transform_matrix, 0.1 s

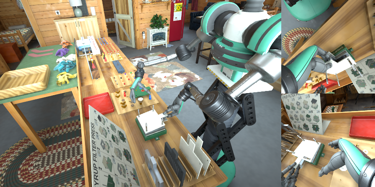R 474 -143 114, -41 61 -68, 91 33 -25, 96, tips 15 -12 123, 21 106 124, 4 106 125, -13 107 122, -28 104 102. L 345 -6 65, 95 22 -21, 20 6 98, 2, tips 15 -38 124, 24 -55 126, 6 -55 125, -10 -43 56, -22 -42 51. Base. Camera 528 661 719, -5 -81 -58, -99 10 -5
right matrix: -0.073 0.908 -0.412 0.474 0.718 0.335 0.610 -0.143 0.692 -0.251 -0.677 0.114; gripper: 0.096; thumb: 0.015 -0.012 0.123; index: 0.021 0.106 0.124; middle: 0.004 0.106 0.125; ring: -0.013 0.107 0.122; little: -0.028 0.104 0.102
left matrix: -0.232 0.197 0.953 0.345 0.973 0.062 0.224 -0.006 -0.015 0.978 -0.206 0.065; gripper: 0.002; thumb: 0.015 -0.038 0.124; index: 0.024 -0.055 0.126; middle: 0.006 -0.055 0.125; ring: -0.010 -0.043 0.056; little: -0.022 -0.042 0.051
base: 0.000 0.000 0.000

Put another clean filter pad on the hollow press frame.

left matrix: -0.233 0.299 0.925 0.345 0.973 0.077 0.220 -0.006 -0.005 0.951 -0.309 0.066; gripper: 0.006; thumb: 0.015 -0.035 0.123; index: 0.024 -0.059 0.126; middle: 0.006 -0.059 0.125
